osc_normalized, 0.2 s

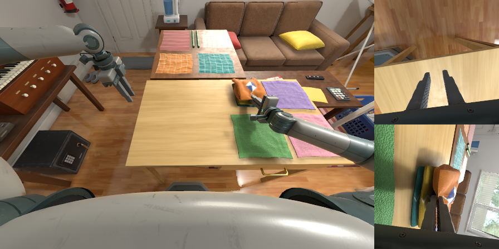R 631 -378 819, 91 -1 -41, 41 0 91, 4. L 571 280 894, 0 -14 -99, 100 0 0, 30. Base. Head 0 57. Camera 124 0 1339, 54 0 -84, 0 -100 0

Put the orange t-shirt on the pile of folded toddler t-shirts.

[-0.012, -0.002, -0.010, 0.000, 0.012, 0.000, 1.00, 0.000, 0.000, 0.000, 0.000, 0.000, 0.000, 0.53, 0.000, 0.000, 0.000, 0.000, 0.000]
